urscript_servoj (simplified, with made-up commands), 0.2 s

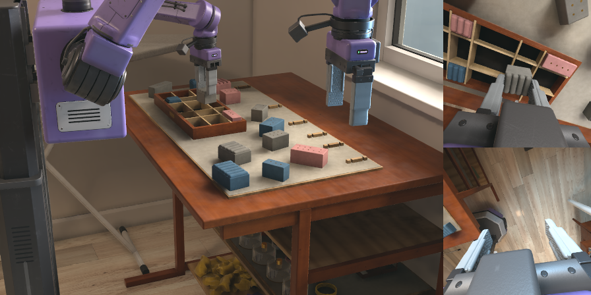R joints 151 0 -42 82 46 -91 -17, 476 -489 318, 0 0 -100, 0 -100 0, 94. L joints 111 86 66 125 -59 -104 93, 399 350 111, 1 0 -100, 37 -93 0, 44. Torso joints 682. Base. Camera 45 -1490 679, 20 91 -37, 98 -21 -1
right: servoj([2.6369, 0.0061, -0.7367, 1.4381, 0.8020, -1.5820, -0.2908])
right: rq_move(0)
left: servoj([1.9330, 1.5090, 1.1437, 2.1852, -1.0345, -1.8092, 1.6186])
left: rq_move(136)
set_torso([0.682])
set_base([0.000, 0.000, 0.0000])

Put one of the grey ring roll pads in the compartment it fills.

right: servoj([2.6355, 0.0056, -0.7360, 1.4371, 0.8020, -1.5811, -0.2902])
left: servoj([1.9343, 1.6179, 1.1251, 2.3622, -1.0556, -1.8453, 1.5509])
left: rq_move(162)
set_base([0.000, 0.000, -0.0002])
